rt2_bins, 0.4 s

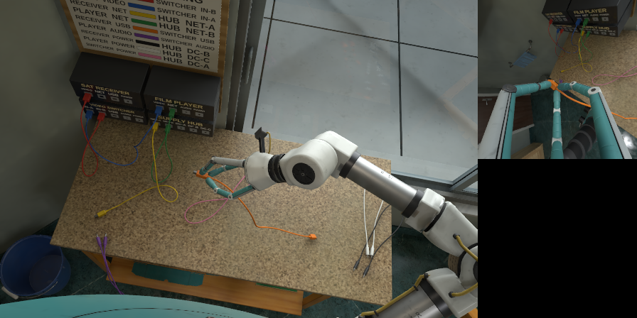R 419 40 516, 12 69 -71, -12 -70 -70, 12, tips 0 -22 199, 8 3 199, -7 3 199. Base. Camera 28 1 1419, 45 -3 -89, 11 -99 8

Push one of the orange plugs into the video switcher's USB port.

0 128 128 128 128 128 128 242 128 128 128 128 128 128 128 128 128 132 225 128
